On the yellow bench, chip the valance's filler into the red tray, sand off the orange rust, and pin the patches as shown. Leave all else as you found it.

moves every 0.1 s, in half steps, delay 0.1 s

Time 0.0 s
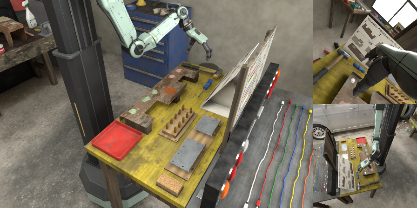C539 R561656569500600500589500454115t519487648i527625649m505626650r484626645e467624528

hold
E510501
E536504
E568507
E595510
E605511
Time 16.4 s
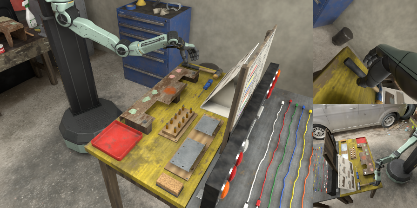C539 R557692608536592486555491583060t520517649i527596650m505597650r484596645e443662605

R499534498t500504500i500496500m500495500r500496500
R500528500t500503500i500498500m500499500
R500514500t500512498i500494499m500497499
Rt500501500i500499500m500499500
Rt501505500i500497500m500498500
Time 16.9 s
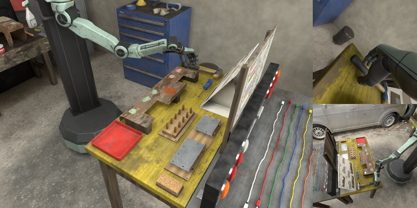C539 R557699608536592486555491583047t519524648i527590650m506592649r484592645e441665606

Rt501496501i500502501
Rt501495500i500501500
hold
Rt501500500i500497499m500499500r500498500
R500500500t501500500i500499500m499500500r500496500
R500498500t501506500i500497500m500499500r500494500
Rt502514498i500493499m500497499r500495500
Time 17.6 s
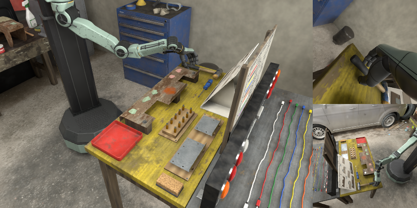C539 R557698608536592486555491583047t519523648i527589650m505590650r484590645e441665606

R500498500t502522496i500488498m500494499
Rt502522494i500487497m500492498r500497500
Rt501516496i500489498m500492499r500496500
Rt501515496i500487497m500494499r500495500
Rt501515496i500486497m500495500
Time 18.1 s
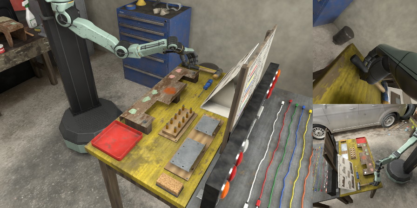C539 R557698608536592486555491583025t521538646i527583649m505583648r484583645e441665606

R500498500t501516495i500485497m500495499r500496500
Rt501517495m500495499
Rt501518495i499485497m500495499r500497500
Ri499484496m500494499
R498500501t501519494r499498500
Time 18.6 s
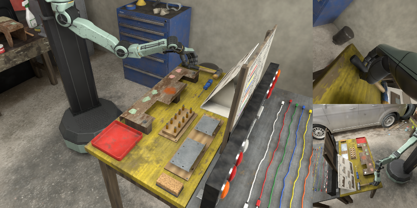C539 R557698608536592486555491583024t521538647i527582650m505581649r484577645e441665606

R488500508
R473500517t502520493i500483495m501494498r500498500
R454500529
R444500538
R439502542
